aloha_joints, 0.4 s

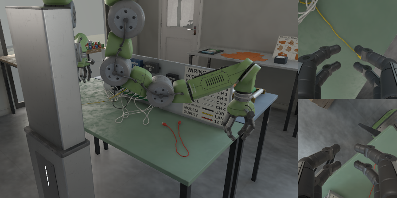R joints 49 -14 64 61 55 -142 -129, 353 -503 186, 0 0 -100, -72 70 0, 24, tips 19 -20 147, 18 20 147, -18 20 147, -18 -20 147. L joints 48 -7 78 28 43 -123 13, 388 536 187, 0 0 -100, -95 -31 0, 24, tips 18 20 146, 18 -20 146, -18 -20 147, -18 20 147. Torso joints 827. Base. Camera -490 -784 665, 70 61 -37, 65 -76 0
[0.837, -0.126, 1.364, 0.495, 0.747, -2.147, 0.227, 0.19, 0.018, 0.020, 0.146, 0.018, -0.020, 0.146, -0.018, -0.020, 0.147, -0.018, 0.020, 0.147, 0.848, -0.253, 1.111, 1.060, 0.967, -2.471, -2.254, 0.19, 0.019, -0.020, 0.147, 0.018, 0.020, 0.147, -0.018, 0.020, 0.147, -0.018, -0.020, 0.147, 0.827, 0.000, 0.000, 0.000]

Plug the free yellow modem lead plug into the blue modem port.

[0.960, -0.096, 1.283, 0.443, 0.661, -2.000, 0.628, 0.19, 0.018, 0.020, 0.146, 0.018, -0.020, 0.146, -0.018, -0.021, 0.146, -0.018, 0.020, 0.146, 0.847, -0.255, 1.124, 1.056, 0.975, -2.482, -2.245, 0.19, 0.019, -0.019, 0.146, 0.018, 0.021, 0.147, -0.018, 0.021, 0.146, -0.018, -0.021, 0.146, 0.824, 0.000, 0.000, 0.000]
